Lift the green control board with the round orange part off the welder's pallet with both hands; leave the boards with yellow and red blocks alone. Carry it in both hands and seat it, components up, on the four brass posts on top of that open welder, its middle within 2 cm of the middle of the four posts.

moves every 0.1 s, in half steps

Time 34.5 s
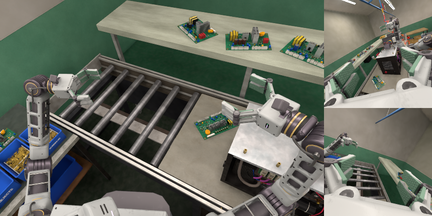C551 R540614349435507576575490565112e579709299 L420632389600507493492508401112e332710343

R497496497 L497498497
R497494497 L497494497
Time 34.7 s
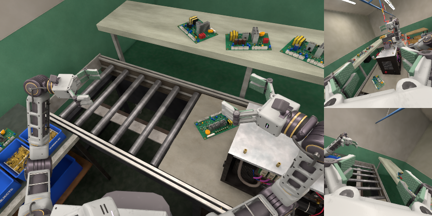C551 R540613349435507576575490565112e579709299 L420632389599507493492508401112e332710343

R497486497e498488501 L497484497e502488501
R498472499e498476501 L497472497e502474501
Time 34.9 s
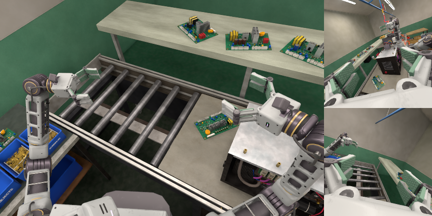C551 R540611349435507576575490565112e579708298 L420630389600507493492508401112e332709343

R497460497e498464501 L497460497e502462501
R497452497e500456500 L499454496e503456503
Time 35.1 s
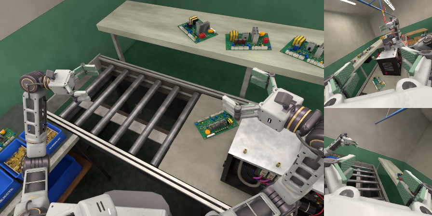C551 R540607349435507576575490565112e579703298 L420625389599507493492508401112e332704343

R499444496e504448499 L499444498e503450505
R499450496e502452499 L498448499e503452503
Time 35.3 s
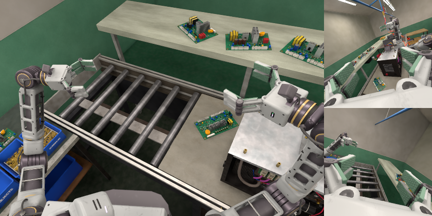C551 R540601349435507576575490565112e580697298 L420619389600507493492508401112e333699344

R497452497e500458500 L497454497e502456501
R498454499e499460502 L497458497e502460499
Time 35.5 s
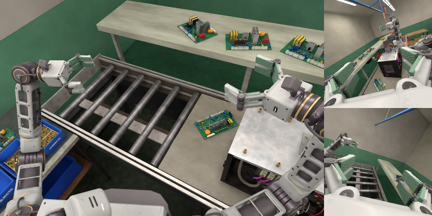C551 R540596349435507576575490565112e580692298 L420614389599507493492508401112e333694344

R497456497e499460502 L498456499e502460501
R497460497e498464501 L498460499e502462499
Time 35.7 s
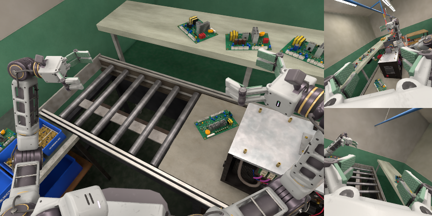C551 R540591349435507576575490565112e580688298 L420609389600507493492508401112e333689344

R497456497e498462501 L497458497e502460501
R497456497e499460502 L497456497e502458501
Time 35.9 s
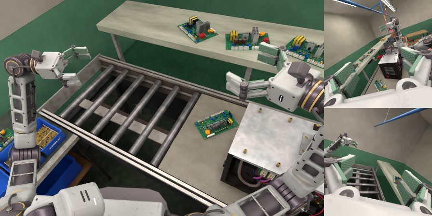C551 R540587349435507576575490565112e580683298 L420605389599507493492508401112e333685344

R497458497e498462501 L497458497e502460499
R497456497e498460501 L497456497e502458499
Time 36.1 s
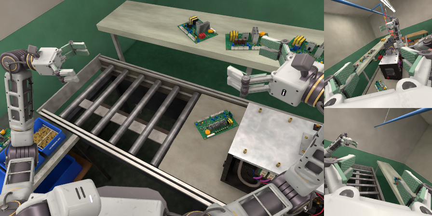C551 R540582349435507576575490565112e580679298 L420601389599507493492508401112e333680344

R497454497e498458501 L497454497e502456501
R497456497e498460501 L497456497e502458501
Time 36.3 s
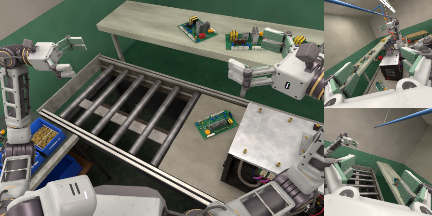C551 R540577349435507576575490565112e580674298 L420595389599507493492508401112e333675344

R497462497e497466503 L497464497e502464499
R498470499e493474504 L498472499e501470496
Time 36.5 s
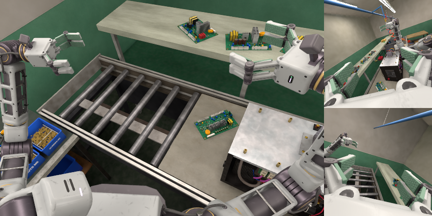C551 R540573349435507576575490565112e580670298 L420592389599507493492508401112e333671344

R498482499e494486502 L498482499e501482498
Le502494499
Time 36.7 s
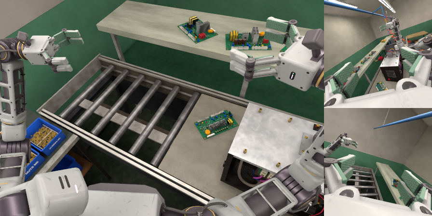C551 R540572349435507576575490565112e579668299 L420590389600507493492508401112e332668343

hold
hold
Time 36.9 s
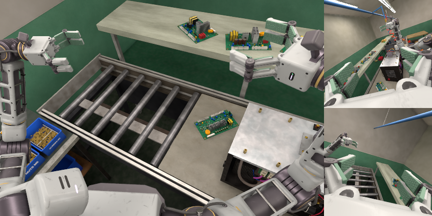C551 R540573349435507576575490565112e579668299 L420591389600507493492508401112e332669343

hold
hold
R497500503499498496500 L501504496
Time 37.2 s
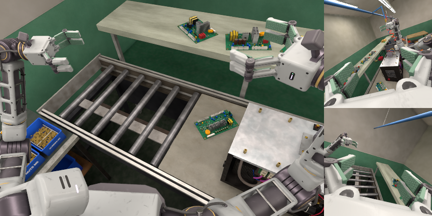C551 R540573349435507576575490565112e579668298 L420591389600507493492508401112e332669343

R493508514496496493500 L503516495501498502500
R490520532493494487500 L509532496500496506500
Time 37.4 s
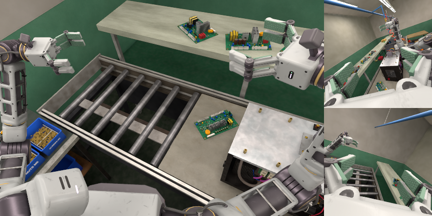C551 R540574351434510575574489566112e579667298 L420593389599508493493508401112e332670342

R488530547487490483500 L515548494498496507497
R486540557484486477500 L521562494498496509500
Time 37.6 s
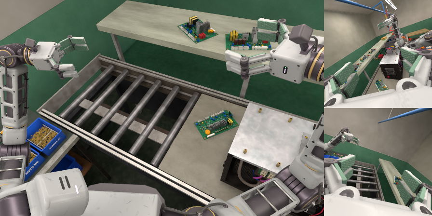C551 R538578357433518572571487570112e580665298 L422598388599510495494507400111e331672340

R486544564483484475496e508468508 L523570494499496511497
R486546564483484474500e505464517 L523572492497494511500
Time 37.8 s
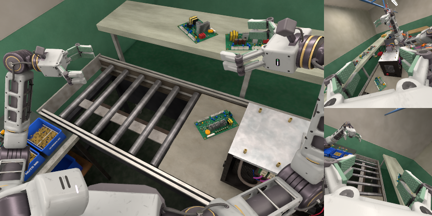C551 R537583364430529566565486575112e581662298 L425607388599514496496506400108e329675338

R486548564481484474495e502462522 L523572492496494509500
R485546560481482476500e496462530 L523572492498494509500
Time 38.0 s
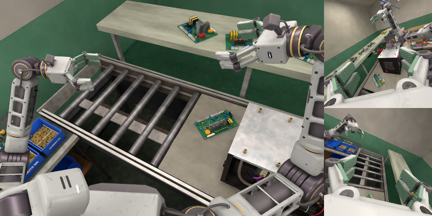C551 R536589372430541558558485580107e582658301 L428615388598518499498505400108e328678335

R486546557479482477500e488464540 L523572494500494508497
R488546557480482478500 L523572494498496509500
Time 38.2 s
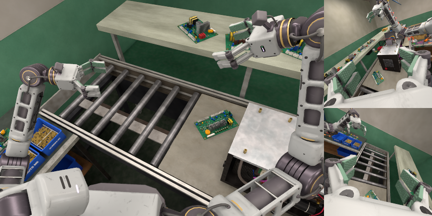C551 R535593377430549552552486584107e580654305 L431621387598520500500504400107e327680332

R488546557480482478497e484460541 L525574491498496509500
R489546553480482478500e489456530 L523572494498494509500
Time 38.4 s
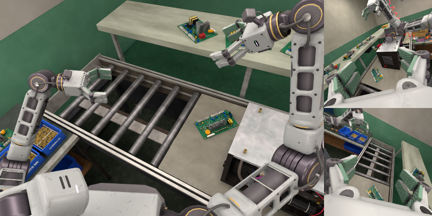C551 R534600385431561539543491590103e579650309 L434632387597524502501504400105e326683329

R490548550480482478500e488448532 L525572491498494507497
R492550548480480478500e484448533 L525572491500494506500
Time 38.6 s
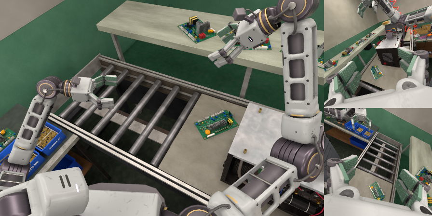C551 R533606391434569529535495593104e578644312 L438641386596527504504503400102e325685326

R493550545480480480497e479452537 L525572491500494506500
R493550543480480480500e473454540 L523570494500494506500
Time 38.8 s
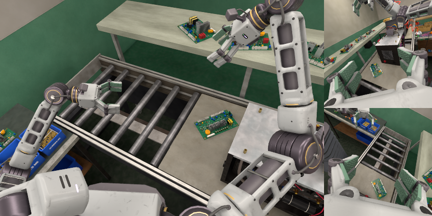C551 R533612397438576517527500596100e576639316 L441649386595529507506503400102e325687324

R494552541480480480500e467456540 L523572494500494506497
R495544535483484484500e470454537 L519560495499496504500
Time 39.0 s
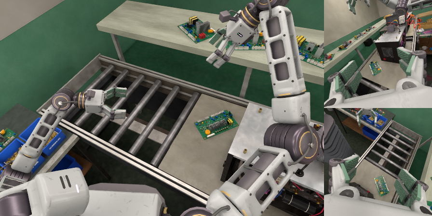C551 R532618402442581506519507598101e572634320 L443658386594532509508503400099e325690321

R496538526486488485500e476458525 L517550493499496502500
R497532521488488487496e478450518 L514540492499496504500
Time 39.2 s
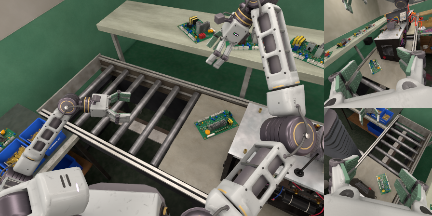C551 R532623405447585498515512598101e570630322 L446664385594533510510502400099e325691319

R499538519489486489500e475452521 L514544492499496504500
R499540519489486489500e469456523 L515544494501496502500
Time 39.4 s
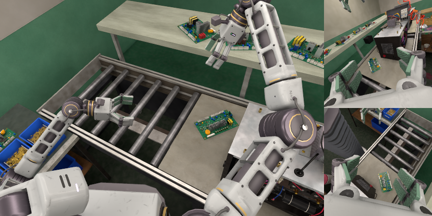C551 R532627408451586490510516598097e568624324 L447669385593535511511502401099e326693318

R499542519488488487497e465458524 L515544496501496502497
R499546519488486487500e457462532 L515546496499496502500
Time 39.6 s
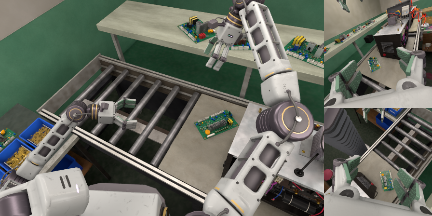C551 R533632410455588484505521598093e565620326 L450674384593535512512502401099e326694317

R499554519488484485500e450466532 L515550496499496502500
R501562518489484482500e446474537 L517552493501496502500
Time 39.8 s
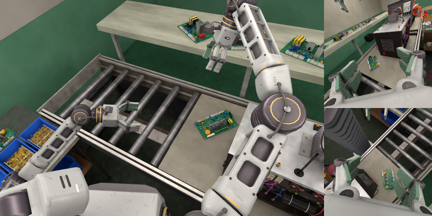C551 R533637412460589478501525597094e560616329 L451679384592536513514502401099e327696315

R505574517491482480500e443492544 L521558492501494502496
R505590517490480478495e439510545 L523568494499494504500
